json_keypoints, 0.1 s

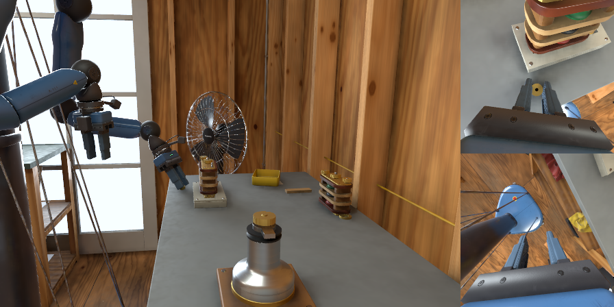R 197 -89 1033, 6 6 -100, 90 -43 3, 38. L 427 101 881, 49 -29 -82, -51 -86 0, 23. Base. Camera 441 -1072 1227, 13 97 -20, 99 -14 0
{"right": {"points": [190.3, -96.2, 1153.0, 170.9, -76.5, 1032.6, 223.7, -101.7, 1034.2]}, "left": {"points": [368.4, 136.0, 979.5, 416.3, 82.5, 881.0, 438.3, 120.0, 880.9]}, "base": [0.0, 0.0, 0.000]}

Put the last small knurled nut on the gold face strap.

{"right": {"points": [190.4, -96.3, 1152.9, 171.0, -76.5, 1032.6, 223.7, -101.8, 1034.1]}, "left": {"points": [368.4, 135.9, 986.3, 418.9, 86.7, 887.7, 435.9, 115.7, 887.7]}, "base": [-0.1, 0.1, 0.000]}
